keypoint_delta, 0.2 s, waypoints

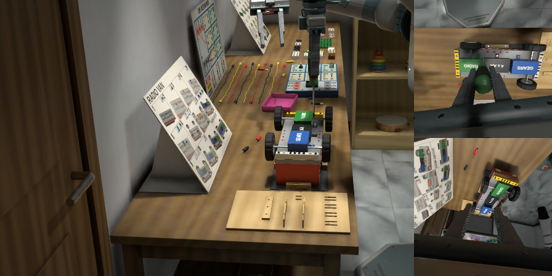R 188 444 1979, -1 75 -66, 100 0 -1, 52. L 290 483 1767, 0 100 1, -4 1 -100, 30. Base. Camera 760, -2 36 93, 100 6 0

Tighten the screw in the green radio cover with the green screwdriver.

R500500500500500500500500500 L503503514519501515480501485 B500500500
